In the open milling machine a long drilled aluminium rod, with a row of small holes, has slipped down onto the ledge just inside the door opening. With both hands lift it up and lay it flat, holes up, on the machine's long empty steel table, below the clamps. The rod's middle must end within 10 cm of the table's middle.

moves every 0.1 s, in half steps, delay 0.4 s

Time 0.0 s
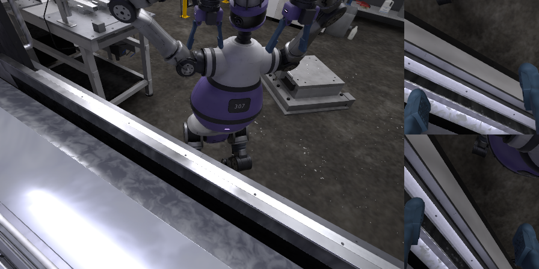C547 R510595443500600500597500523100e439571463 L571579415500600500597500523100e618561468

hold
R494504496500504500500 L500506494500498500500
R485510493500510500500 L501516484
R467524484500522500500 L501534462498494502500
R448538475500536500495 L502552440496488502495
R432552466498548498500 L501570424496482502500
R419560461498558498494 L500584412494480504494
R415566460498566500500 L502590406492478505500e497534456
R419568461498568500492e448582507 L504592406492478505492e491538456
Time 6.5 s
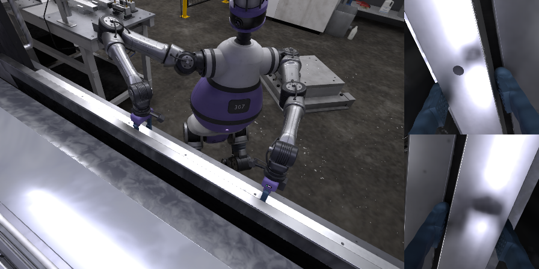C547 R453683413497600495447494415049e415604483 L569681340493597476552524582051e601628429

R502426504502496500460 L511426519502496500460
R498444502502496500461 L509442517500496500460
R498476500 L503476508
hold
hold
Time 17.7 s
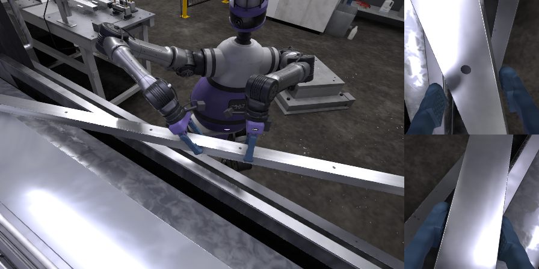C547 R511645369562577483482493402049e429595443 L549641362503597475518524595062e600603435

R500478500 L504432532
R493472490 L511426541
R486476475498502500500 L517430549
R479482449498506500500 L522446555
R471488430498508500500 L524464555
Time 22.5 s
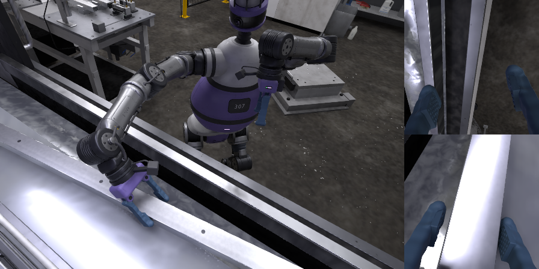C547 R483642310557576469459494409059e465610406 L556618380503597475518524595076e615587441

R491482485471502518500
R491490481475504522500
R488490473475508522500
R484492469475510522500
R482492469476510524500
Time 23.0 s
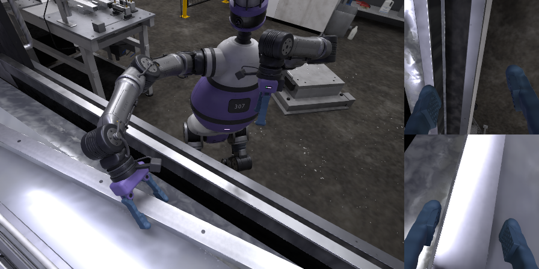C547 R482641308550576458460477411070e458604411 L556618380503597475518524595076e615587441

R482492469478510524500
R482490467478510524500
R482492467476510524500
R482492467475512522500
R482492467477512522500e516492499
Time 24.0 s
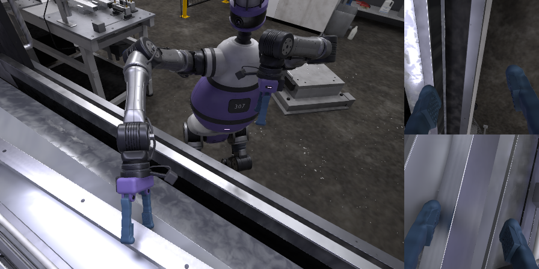C547 R474636292508562422468427439069e461594414 L556618380503597475518524595076e615587441

hold
hold
R499494510504502500500
R498484526508504499500e483484515
R503470550514506497500e468476530
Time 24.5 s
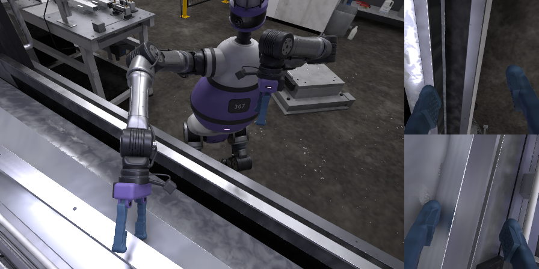C547 R472636288503558419468423444069e463596412 L556618380503597475518524595076e615587441

R505458572520508495500e461470541
R510450584522508497500e461468545
R514450587522508497500e463472543
R516452587522508497500e469474542
R518456587520506497500
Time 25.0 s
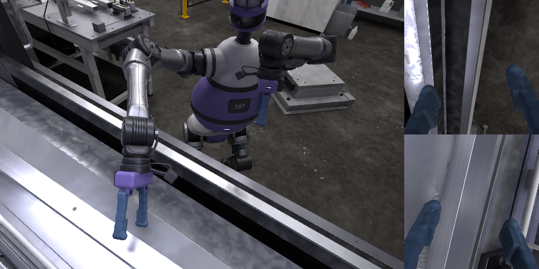C547 R472629298501566424464430439068e457590419 L556618380503597475518524595076e615587441

R519460581518506497500
R517466569516506497500
R513478549512504497500
R510488531510502497500
R505496514
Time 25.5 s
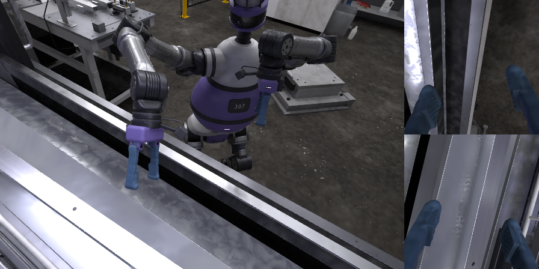C547 R476616321498577436458442431068e449582431 L556618380503597475518524595076e615587441

R502498504
hold
hold
hold
hold
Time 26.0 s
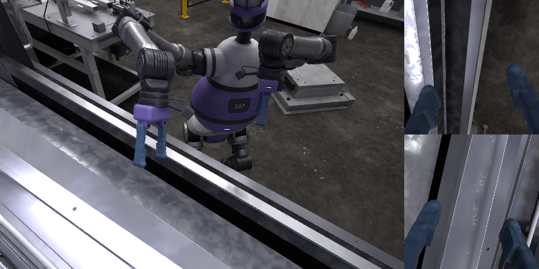C547 R479613329498581441455447428068e449579434 L556618380503597475518524595076e615587441

hold
hold
hold
hold
hold
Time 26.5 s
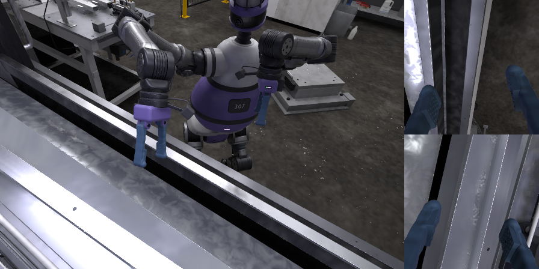C547 R479613329498581442455447428068e449579434 L556618380503597475518524595076e615587441

hold
hold
hold
hold
hold
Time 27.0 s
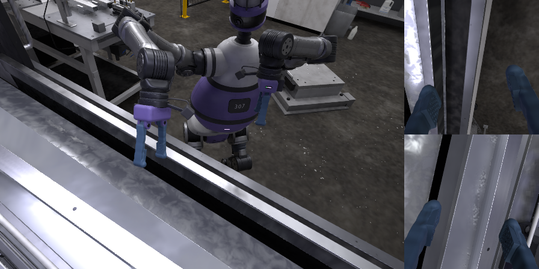C547 R479613329498581442455447428068e449579434 L556618380503597475518524595076e615587441

done
